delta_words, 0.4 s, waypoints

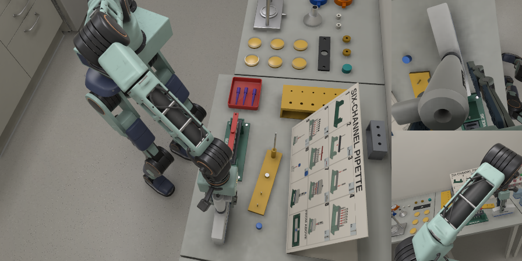R -57 999 371, 0 100 0, -98 0 20, 43. Base. Camera 1079, -11 85 52, 99 13 0

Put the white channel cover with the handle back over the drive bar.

R right 0 close 23 B500500500
